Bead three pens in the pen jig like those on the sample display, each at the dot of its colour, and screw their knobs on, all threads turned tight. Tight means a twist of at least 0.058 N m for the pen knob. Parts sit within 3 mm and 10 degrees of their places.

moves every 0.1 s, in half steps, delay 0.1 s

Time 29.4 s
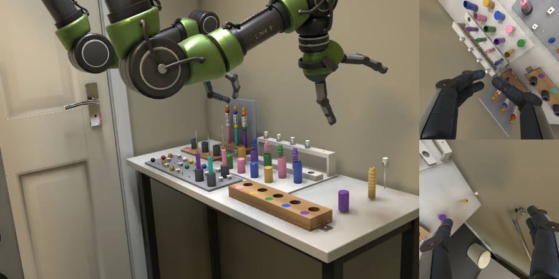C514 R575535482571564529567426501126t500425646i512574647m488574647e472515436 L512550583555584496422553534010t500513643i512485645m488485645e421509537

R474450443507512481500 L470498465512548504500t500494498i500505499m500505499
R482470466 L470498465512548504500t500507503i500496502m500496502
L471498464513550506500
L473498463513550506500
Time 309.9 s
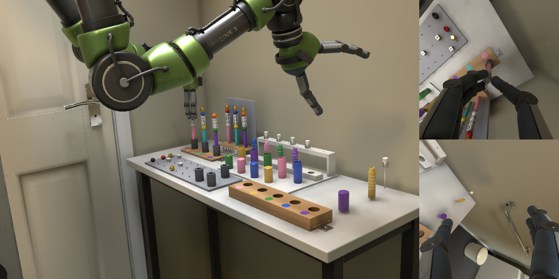C514 R567531483577558526561421495126t500425646i512574647m488574647e460519441 L479572640498600495512505599004t500512646i512490647m488490647e419504563

hold
hold
Lt500496499i500504498m500503499
Lt500499500i500501500m500501500
Lt500501500i500499500m500499500
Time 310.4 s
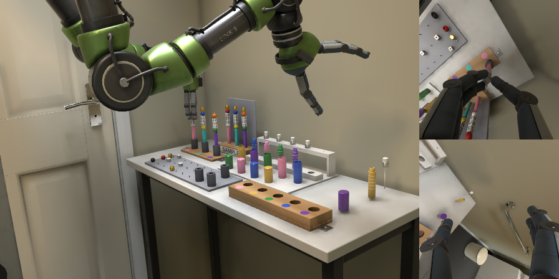C514 R567531483577558526561421495126t500425646i512574647m488574647e460519441 L479572640498600495512505599005t500512646i512491647m488490647e419504563

Lt500502500i500497500m500498500
Lt500503500i500496500m500496500
Lt500504500i500495500m500495500
hold
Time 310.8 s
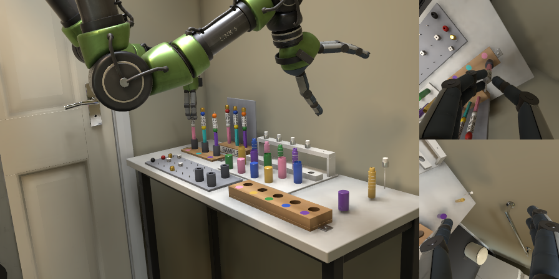C514 R567531483577558526561421495126t500425646i512574647m488574647e460519441 L479572640498600495512505599010t500515646i512487647m488487647e419504563

hold
hold
hold
L499496498
L496480498
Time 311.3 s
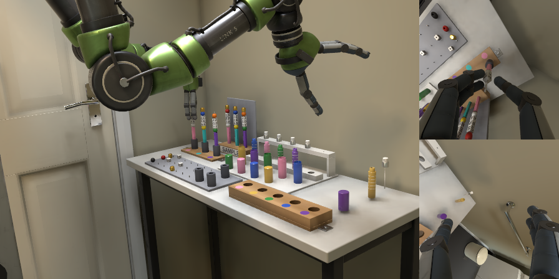C514 R567531483577558526561421495126t500425646i512574647m488574647e460519441 L479572640498600495512505599016t500517646i512484647m488484647e419504563

L498460497
L493430490
L489416476
L478442448502504499500
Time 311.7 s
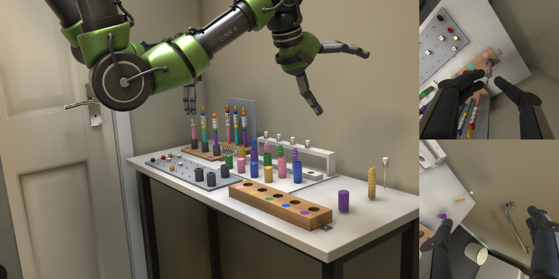C514 R567531483577558526561421495126t500425646i512574647m488574647e460519441 L479563639498600495512505599016t500517646i512484647m488484647e417506562

L467488421502508499500
L461542408502510499500
L462576410503512498500
L466596419503512498500
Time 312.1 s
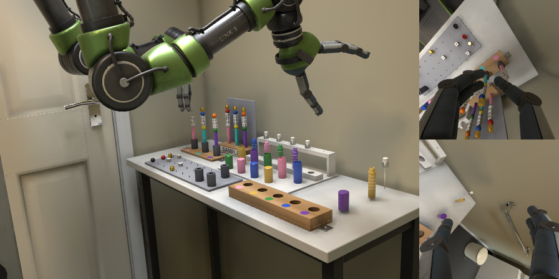C514 R567531483577558526561421495126t500425646i512574647m488574647e460519441 L474565626498600497517503599016t500517646i512484647m488484647e409513551

L468606425503512498500
L471606430503510498500
L472600435503508498500
L477580446503506498500
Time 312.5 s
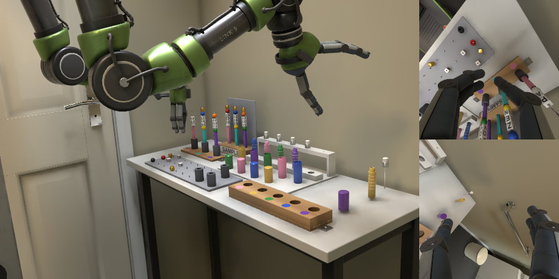C514 R567531483577558526561421495126t500425646i512574647m488574647e460519441 L470581616499600499522501598016t500517646i512484647m488484647e402516543

L482556462
L489534476502504499500
L494518487
L496508493
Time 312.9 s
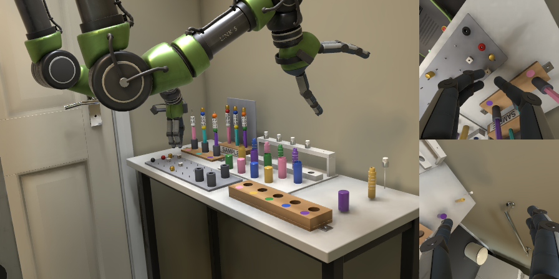C514 R567531483577558526561421495126t500425646i512574647m488574647e460519441 L467590609500600500525500597016t500517646i512484647m488484647e397518538

hold
hold
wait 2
L500510500499508498500
L502524503499514498500
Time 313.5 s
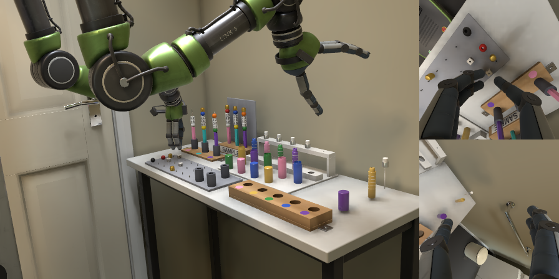C514 R567531483577558526561421495126t500425646i512574647m488574647e460519441 L467591609500600500526500597016t500517646i512484647m488484647e397518538

L502536503500518500500
L502542503500516500500
L499536503
L498528501
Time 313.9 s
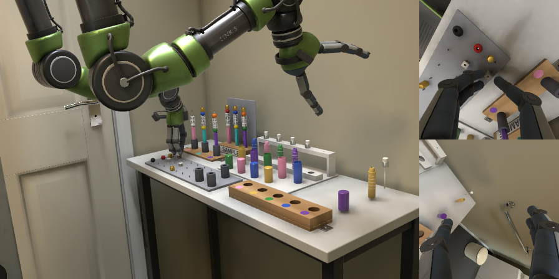C514 R567531483577558526561421495126t500425646i512574647m488574647e460519441 L467597610500600500534500594016t500517646i512484647m488484647e398517539

L499516498
hold
hold
hold
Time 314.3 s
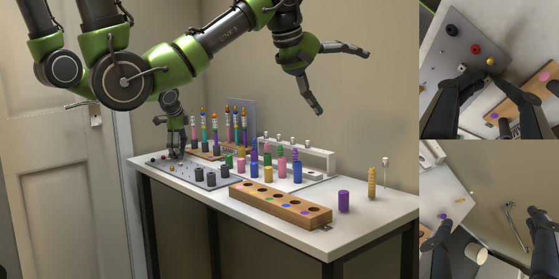C514 R567531483577558526561421495126t500425646i512574647m488574647e460518441 L467599610500600500535500594016t500517646i512484647m488484647e398517540

Lt500494500i500505500m500505500
hold
Lt500493500i500506500m500506500
L497500499t500499499i500506500m500506500
Li500506500m500506500
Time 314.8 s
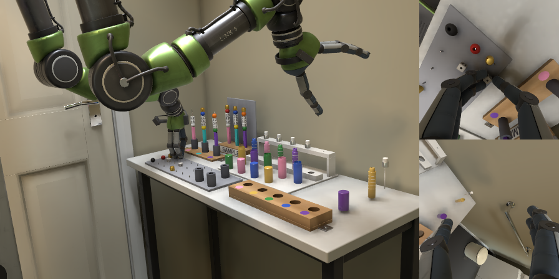C514 R567531483577558526561421495126t500425646i512574647m488574647e460519441 L468599610500600500535500594009t500514647i512488647m488488647e399517540

Li500506499m500506499
Lt500494498i500502499m500502499
Lt500490497i500502498m500502498
Lt500491498m500501499
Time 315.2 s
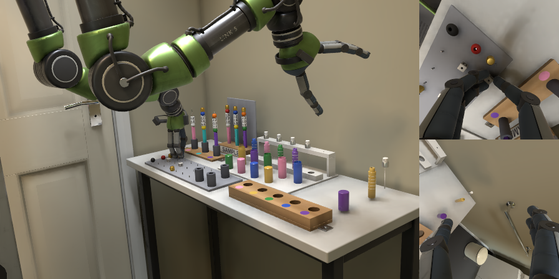C514 R567531483577558526561421495126t500425646i512574647m488574647e460519441 L468599610500600500535500594006t500515646i512491647m488493647e399517540

Lm500502499
Li500504499
L495498496
L496496498
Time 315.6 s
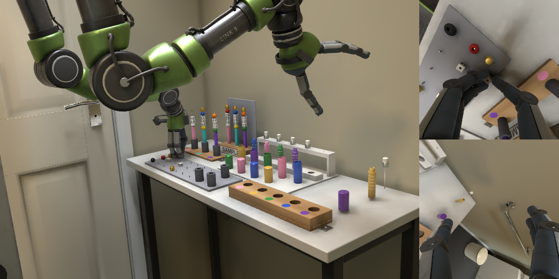C514 R567531483577558526561421495126t500425646i512574647m488574647e460519441 L468599610500600500535500594005t500513646i512490647m488492647e399517540

L496494498
L499492498
L500492500
hold
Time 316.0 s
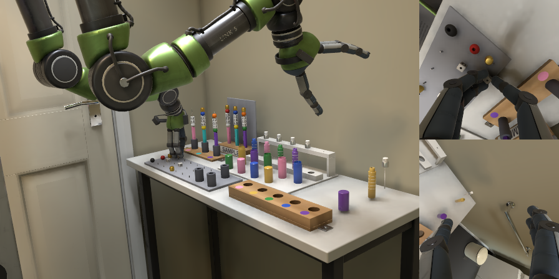C514 R567531483577558526561421495126t500425646i512574647m488574647e460519441 L467599610500600500535500594004t500512646i512490647m488492647e398517539

hold
hold
L498478501
L501454504
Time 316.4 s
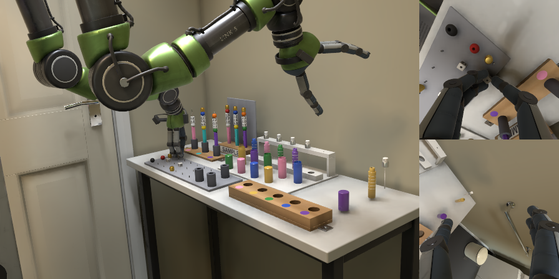C514 R567531483577558526561421495126t500425646i512574647m488574647e460519441 L467598610500600500535500594004t500512646i512490647m488492647e398517539

L503418512501494502500
L509390521502490503500
L510370527503484505500t500495498i500505498
L514362532504482507500
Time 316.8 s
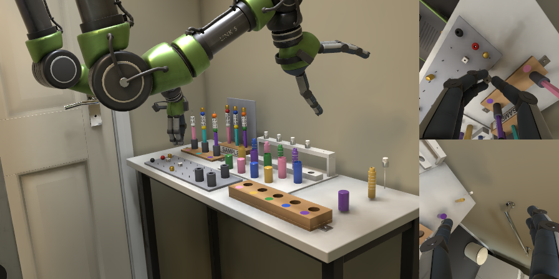C514 R567531483577558526561421495126t500425646i512574647m488574647e460519441 L469583613499600501531499595004t500512646i512490647m488492647e398517540

L515360533504478507500
L518362538504478507500
L523370554504478507500
L530388571504478507500
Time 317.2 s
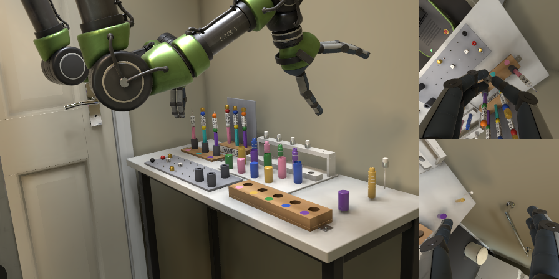C514 R567531483577558526561421495126t500425646i512574647m488574647e460519441 L471563618496600503520498598004t500512646i512490647m488492647e403516543

L538432590504478507500
L542480597504482507500
L533516579503486505500
L521532551
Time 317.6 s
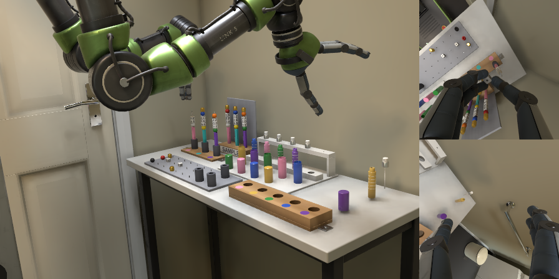C514 R567531483577558526561421495126t500425646i512574647m488574647e460519441 L477553632491600504509496600004t500512646i512490647m488492647e415510554

L508530523503496501500
L502520511
L499508503502498499500
hold
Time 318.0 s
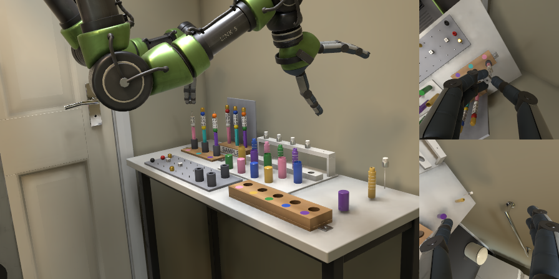C514 R567531483577558526561421495126t500425646i512574647m488574647e460519441 L479557638490599505506495600004t500512646i512490647m488492647e419506559

Li500506497
hold
hold
hold
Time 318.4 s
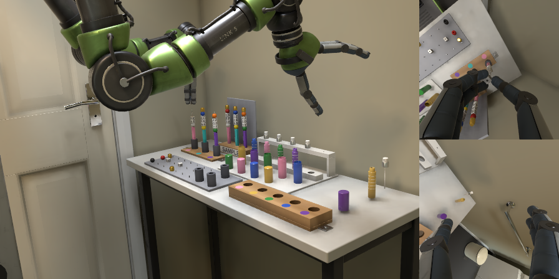C514 R567531483577558526561421495126t500425646i512574647m488574647e460519441 L479558638491599505506495600004t500512646i512490647m488492647e419506559

L498508504500498500500t500496498i500504498
L498516511500496500500
L499524513
L499526510499496498500m500502499
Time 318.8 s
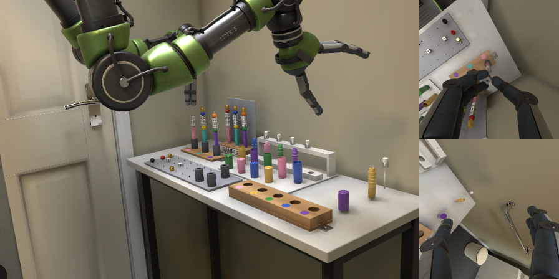C514 R567531483577558526561421495126t500425646i512574647m488574647e460519441 L479559639490599505505495600004t500513646i512490647m488492647e420506560

L499530506
L498536501
L499536498
L499534498
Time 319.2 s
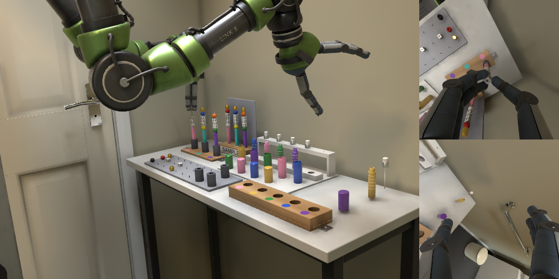C514 R567531483577558526561421495126t500425646i512574647m488574647e460519441 L480565640491599504503496600004t500512646i512490647m488492647e420505561

L499524498
L497516499
hold
hold
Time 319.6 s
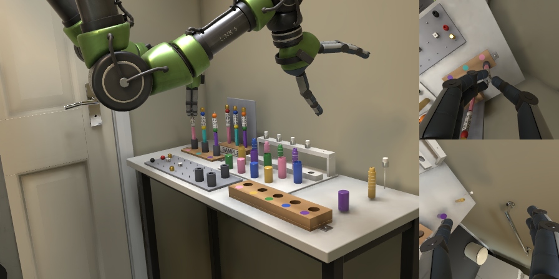C514 R567531483577558526561421495126t500425646i512574647m488574647e460519441 L480569640491599504503496600004t500512646i512490647m488492647e421504561

hold
L499498498
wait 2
Lt500498499i500502499m500501499
Lt500501500i500501500m500501500
Lt500502500i500498500m500498500
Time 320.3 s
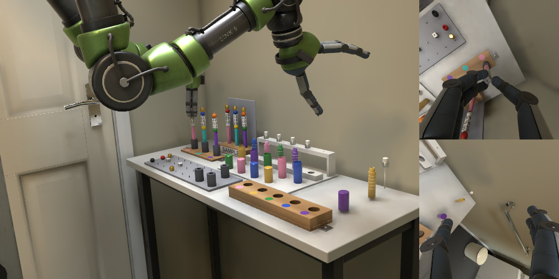C514 R567531483577558526561421495126t500425646i512574647m488574647e460519441 L480569640491599504503496600005t500513646i512490647m488492647e421505561

Lt500503500i500497500m500497500
Lt500503500i500496500m500495500
Lt500504500i500495500m500493500
Lt500502500m500495500
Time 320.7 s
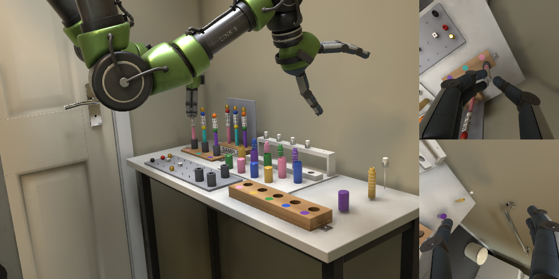C514 R567531483577558526561421495126t500425646i512574647m488574647e460519441 L480569640491599504503496600010t500516646i512488647m488489646e421505561

Li500498500
L499488498
L499472498
L490456488t500499500
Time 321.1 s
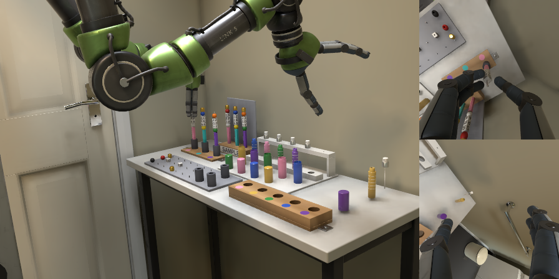C514 R567531483577558526561421495126t500425646i512574647m488574647e460519441 L480569640491599504503496600016t500518646i512484647m488484647e421505561

L471452467500502500500
L452472445499504498500
L438508428498508497500
L431546421497510495500
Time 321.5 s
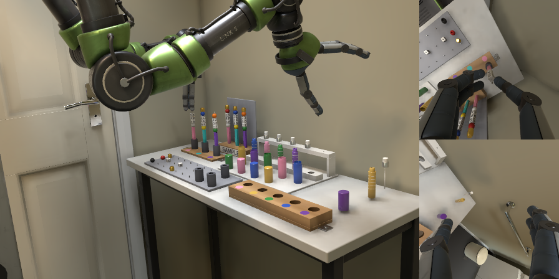C514 R567531483577558526561421495126t500425646i512574647m488574647e460519441 L476563636491600505504496600016t500517646i512484647m488484647e416508557

L431570421497512492500
L435584423497512492500
L437588426497512492500
L439588430497512492500
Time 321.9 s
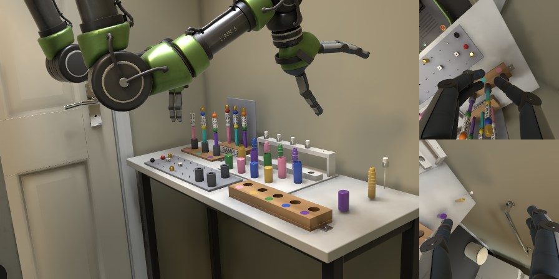C514 R567531483577558526561421495126t500425646i512574647m488574647e460519441 L465574622496600503511497599016t500517646i512484647m488484647e400517542

L441584431497510492500
L449572440498508494500
L462556453498506497500
L475536469
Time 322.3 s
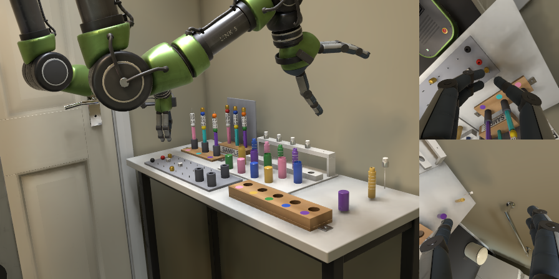C514 R567531483577558526561421495126t500425646i512574647m488574647e460519441 L456587611500600502516498599016t500517646i512484647m488484647e390519533

L486522483499502498500
L492510491
hold
hold
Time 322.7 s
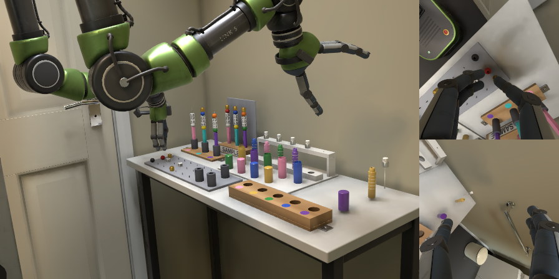C514 R567531483577558526561421495126t500425646i512574647m488574647e460518441 L453591608500600502518498598016t500517646i512484647m488484647e388519531

hold
L497510499
L498524501
L497536502
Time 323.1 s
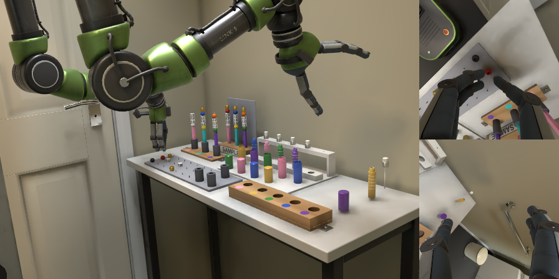C514 R567531483577558526561421495126t500425646i512574647m488574647e460519441 L453592608501600502518498598016t500517646i512484647m488484647e388519532

L497542502
L498536501
L497528499
L499516498
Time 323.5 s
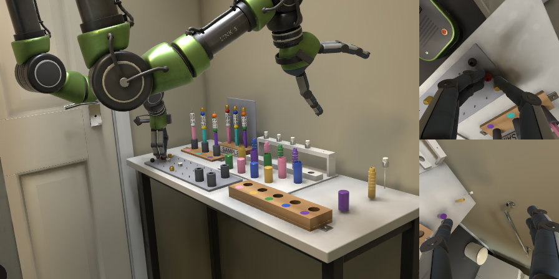C514 R567531483577558526561421495126t500425646i512574647m488574647e460519441 L453599609500600502518498598016t500517646i512484647m488484647e390519533

hold
hold
hold
Lt500495500i500504500m500504500
Lt500494500i500505500m500505500
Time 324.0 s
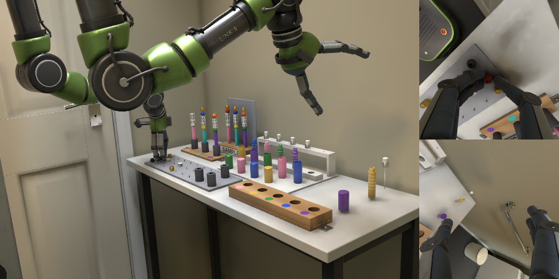C514 R567531483577558526561421495126t500425646i512574647m488574647e460518441 L453599608501600502518498598015t500516646i512485647m488485647e390519533

Li500505500
Lt500493499i500505500m500505500
Lt500498499i500505500m500505500
Li500506500m500500499
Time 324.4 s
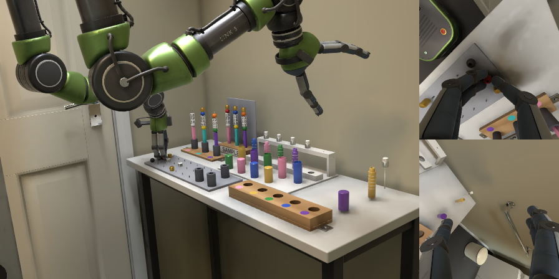C514 R567531483577558526561421495126t500425646i512574647m488574647e460518441 L453599609501600502518498598006t500512646i512489647m488489647e390519533

Li500506499m500500499
Lt500494498i500502499m500503499
Lt500493498i500502498m500505499
L498502501
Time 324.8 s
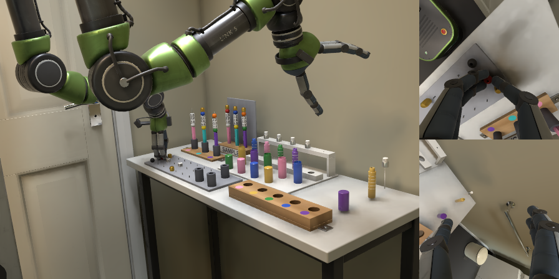C514 R567531483577558526561421495126t500425646i512574647m488574647e460519441 L453599608500600502518498598005t500512646i512491647m488489647e390519533

L498504501i500503498
hold
hold
L497500499
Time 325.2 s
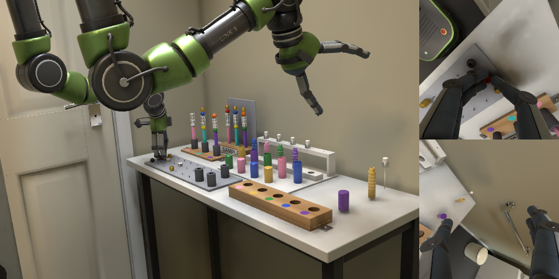C514 R567531483577558526561421495126t500425646i512574647m488574647e460518441 L453599608501600502518498598004t500511646i512490647m488489647e390519533

L497498499
L497496499
L497494499
hold
L499494498
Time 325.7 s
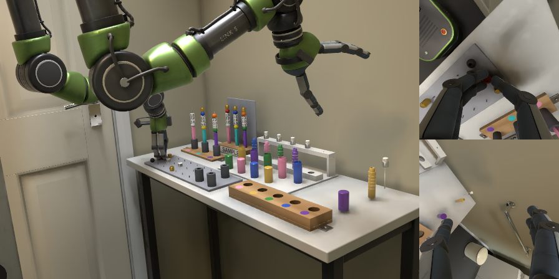C514 R567531483577558526561421495126t500425646i512574647m488574647e460519441 L453599609501600502518498598004t500511646i512490647m488489647e390519533

hold
hold
hold
L497480499
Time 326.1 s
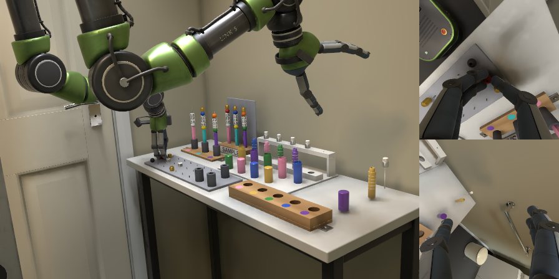C514 R567531483577558526561421495126t500425646i512574647m488574647e460519441 L453599608501600502518498598004t500511646i512490647m488489647e390519533

L500460500
L508432512
L520412523
L535402542499500498500
